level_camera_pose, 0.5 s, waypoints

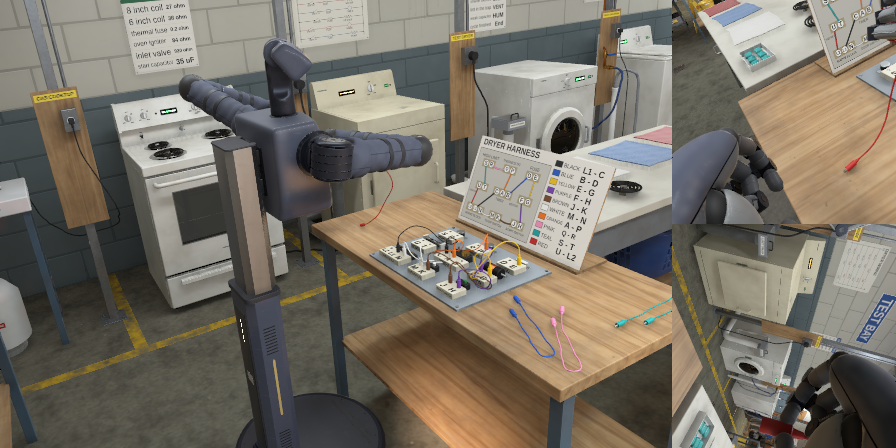R 64 562 2001, 83 46 31, -33 -4 94, 0, tips 16 36 106, 18 56 108, 7 45 62, -10 43 56, -22 42 51. L -159 594 2143, 12 94 -32, -94 0 -35, 14, tips 17 -27 106, 17 -67 108, 6 -44 74, -10 -40 66, -22 -39 60. Base. Camera 865, -3 38 92, 100 8 0
R516640750583546531467496594000t500500500i500500500m500500500r500500500l500500500 L460648786512594468406500465014t500500500i500500500m500500500r500500500l500500500 B500500500

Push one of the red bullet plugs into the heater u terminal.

R536663733587546516484496599000t502516490i503485490l501500500 Ll501500500
